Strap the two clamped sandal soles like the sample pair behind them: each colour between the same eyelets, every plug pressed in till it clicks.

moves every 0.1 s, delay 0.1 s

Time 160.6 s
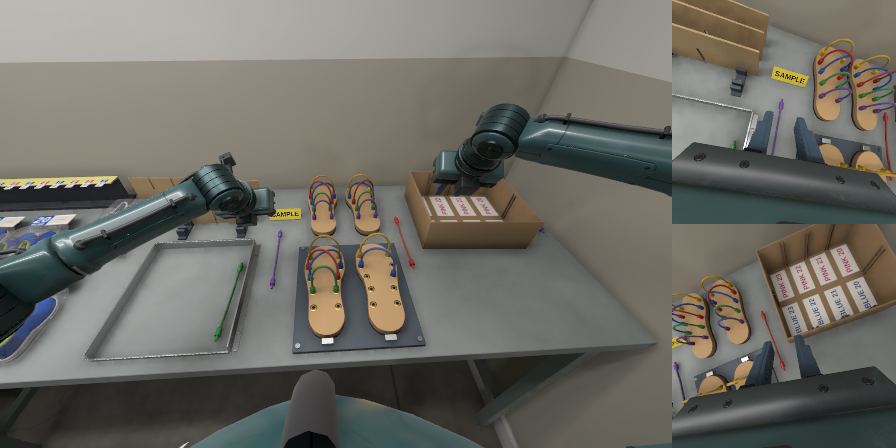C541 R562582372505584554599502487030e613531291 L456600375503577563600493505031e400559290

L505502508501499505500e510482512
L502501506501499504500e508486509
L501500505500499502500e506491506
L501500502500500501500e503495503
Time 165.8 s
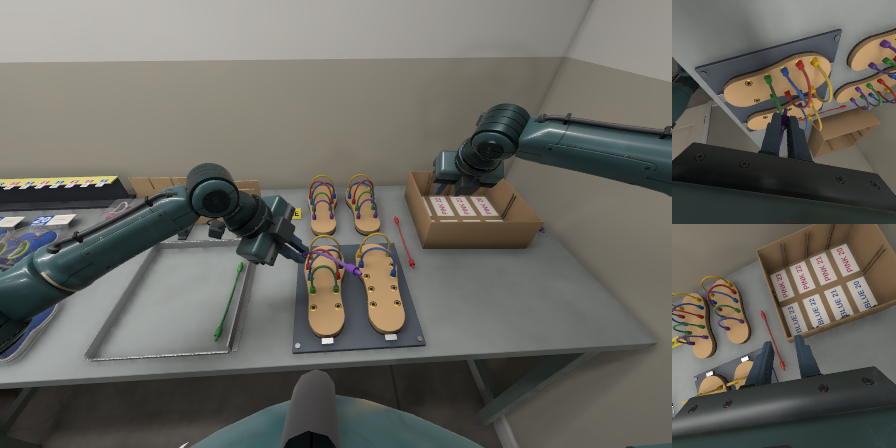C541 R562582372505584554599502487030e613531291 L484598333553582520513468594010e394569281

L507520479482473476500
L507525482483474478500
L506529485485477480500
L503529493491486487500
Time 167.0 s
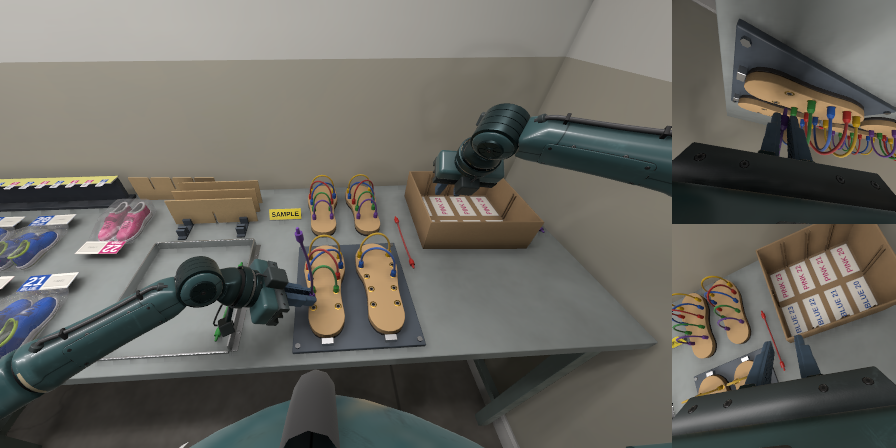C541 R562581372505584554599502487030e613531291 L487615325571564528463500593011e390583262

hold
hold
L500506501
L501512502
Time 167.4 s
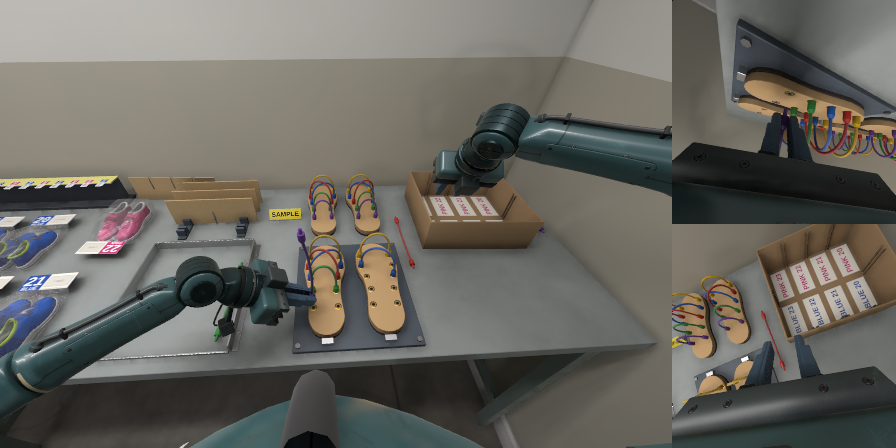C541 R562581372505584554599502487030e613531291 L487616325571564528463500593011e390584262

L501513501
L500510500
L499509500
L500509500
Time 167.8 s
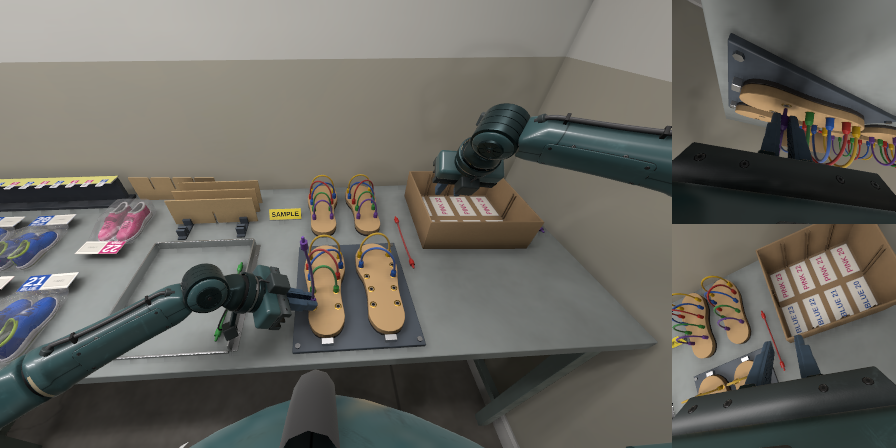C541 R562581372505584554599502487030e613531291 L487621325572564528463500593011e391585261

L500509500
L499509499
L499509499
hold
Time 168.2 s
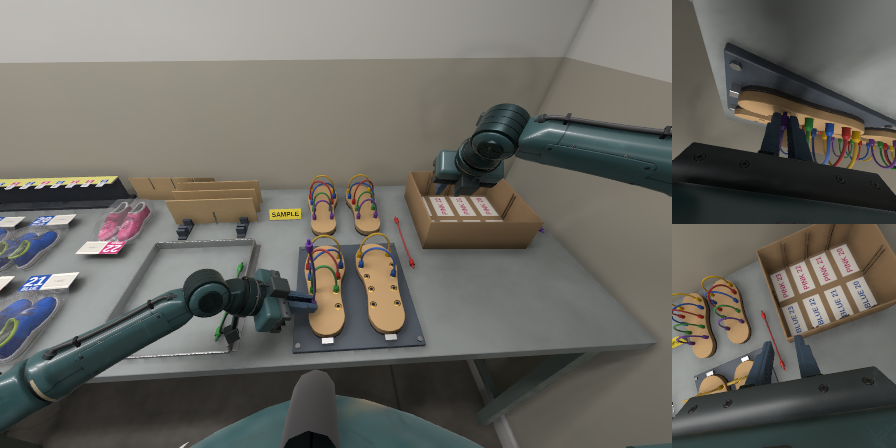C541 R562581372505584554599502487030e613531291 L487623325572563529463500593011e391586261

hold
hold
L499504500
L500501500499500502510
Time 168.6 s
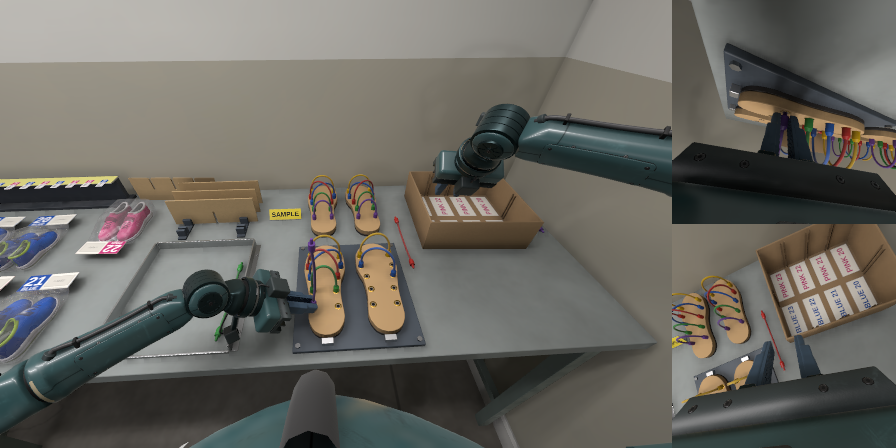C541 R562582372505584554599502487030e613531291 L487623325572563528463500593011e391586261

L500501500499500502507
hold
hold
L500498500
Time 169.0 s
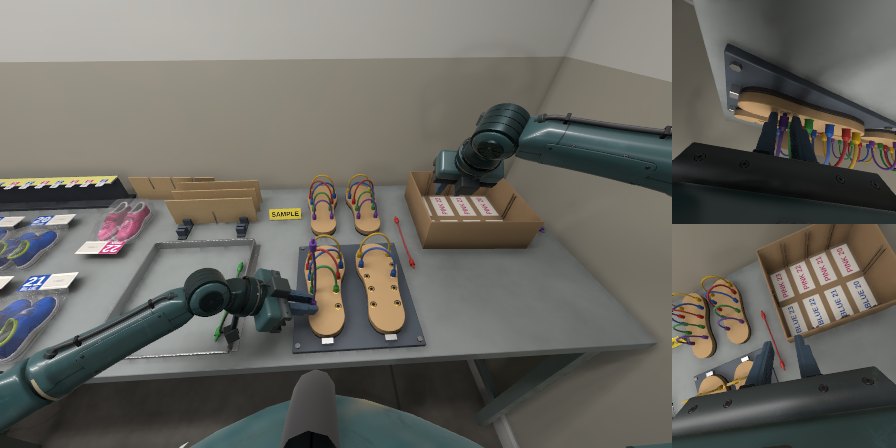C541 R562581372505584554599502487030e613531291 L487623325571564528463500593018e391586261

L502491501
L503485502
L504487502
L505492502
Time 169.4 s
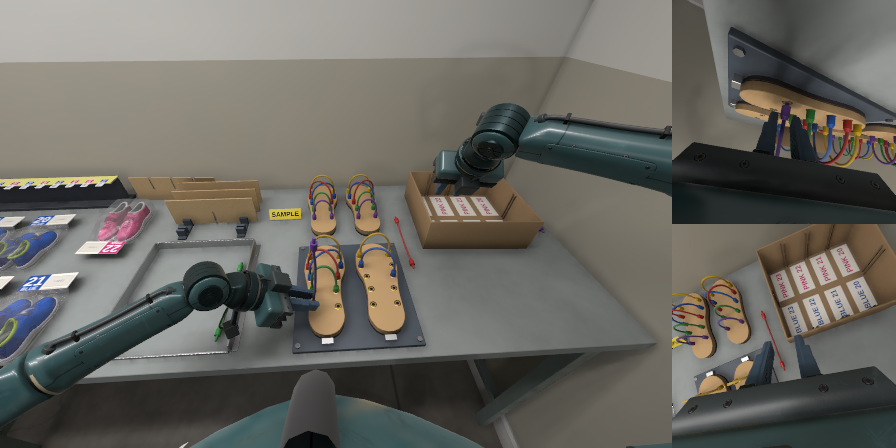C541 R562581372505584554599502487030e613531291 L488618326571564528463500593018e391585263

L503496501
hold
hold
L500500500500500499482
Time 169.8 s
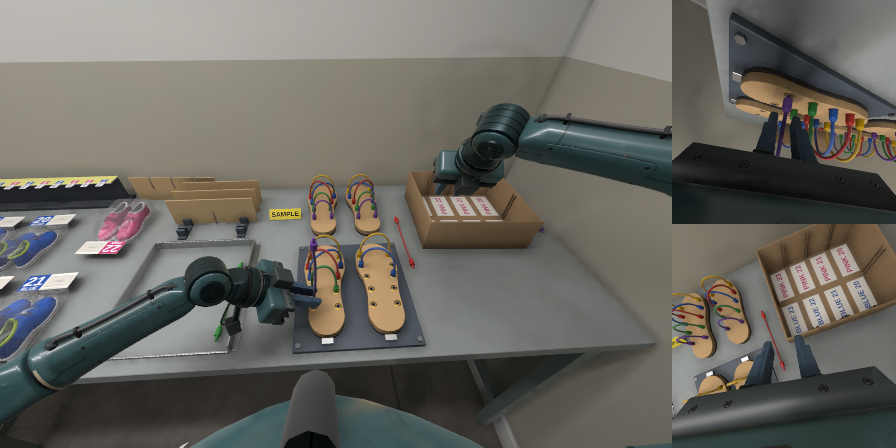C541 R562581372505584554599502487030e613531291 L489617326571564528463500593018e392585263

hold
L500501500500500500500
hold
L500502500
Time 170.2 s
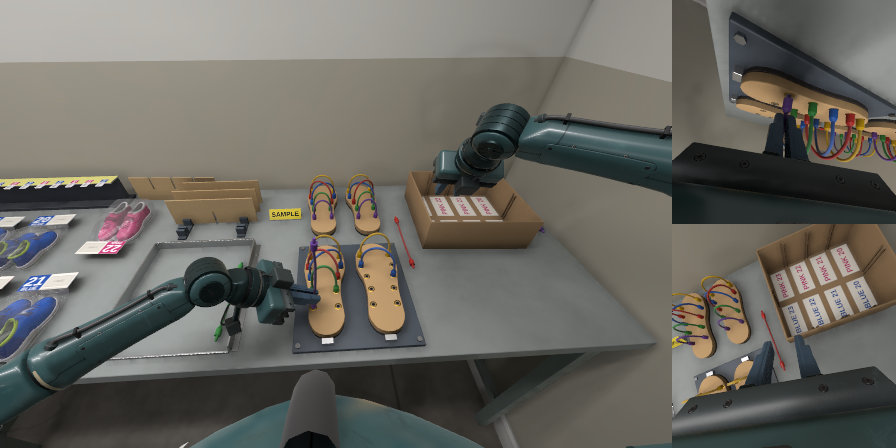C541 R562581372505584554599502487030e613531291 L489617326572564528463500593004e392585263

L500511499499500501500
L500520498498500502500
L499524497
L497526497497500505500
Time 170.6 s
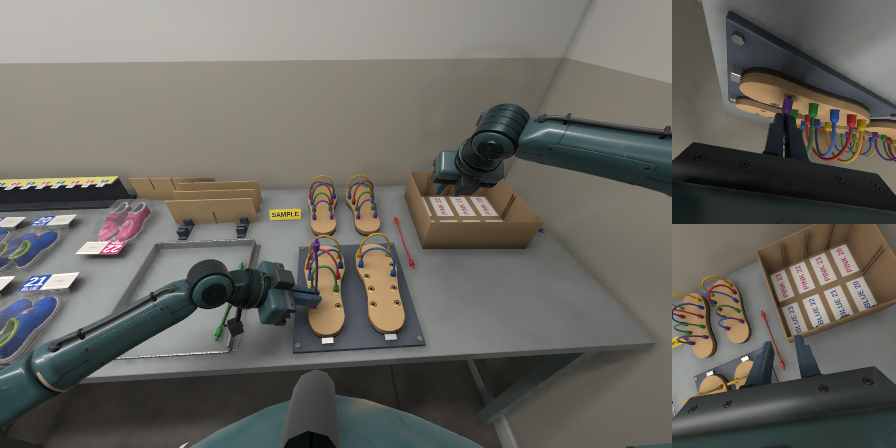C541 R562581372505584554599502487030e613531291 L490619327573562529463499593005e392586263

L496525497496500505500
L496521497
L495521496
L495519496
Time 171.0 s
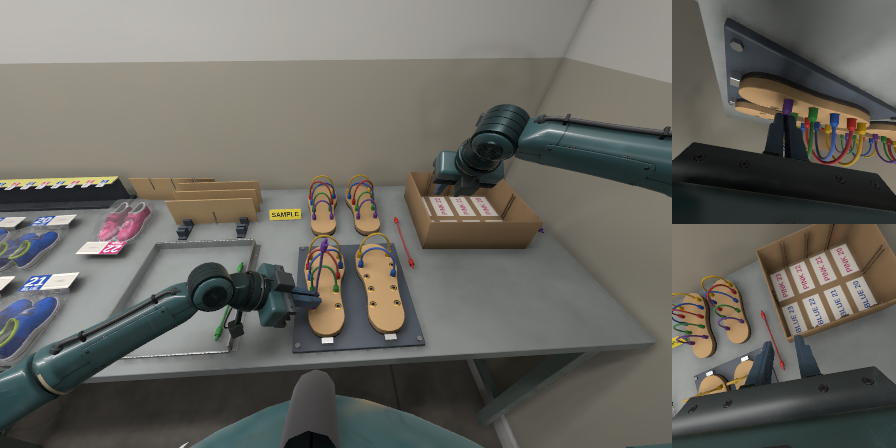C541 R562582372505584554599502487030e613531291 L489619327573563529463499593004e392586263

L496511498497500503500
L498502500498500502500
L499501500
hold
